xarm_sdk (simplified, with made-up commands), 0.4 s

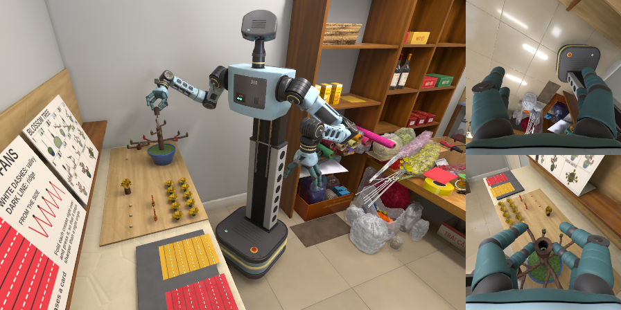R 354 -459 358, 71 44 -55, 53 -85 0, 48, tips 19 -32 131, 19 32 131, -19 20 130, -19 -20 130. L 259 397 216, 0 0 -100, 0 -100 0, 112, tips 19 66 131, 19 -66 131, -19 -66 131, -19 66 131. Base. Camera 1060 709 751, -67 -57 -47, -65 76 2
right.set_servo_cartesian([353.5, -459.2, 358.4, 179.9, -56.4, 31.7])
right.set_gripper_position(362)
right.move_thumb(18.6, -31.9, 130.6)
right.move_index(18.6, 31.8, 130.7)
right.move_middle(-18.6, 19.8, 129.8)
right.move_ring(-18.6, -20.0, 130.2)
left.set_servo_cartesian([259.3, 397.0, 215.7, 180.0, 0.1, 0.0])
left.set_gripper_position(850)
left.move_thumb(18.6, 66.1, 131.0)
left.move_index(18.6, -66.1, 131.0)
left.move_middle(-18.6, -66.1, 131.0)
left.move_ring(-18.6, 66.1, 131.0)
base.move(0.0, 0.0, 0.0)

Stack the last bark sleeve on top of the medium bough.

right.set_servo_cartesian([353.0, -459.3, 334.8, 180.0, -56.4, 31.7])
right.set_gripper_position(361)
right.move_thumb(18.6, -32.0, 130.6)
right.move_index(18.6, 32.1, 130.7)
right.move_middle(-18.6, 3.8, 123.8)
right.move_ring(-18.6, -3.6, 124.3)
left.set_servo_cartesian([259.6, 397.0, 215.6, 180.0, 0.1, 0.0])
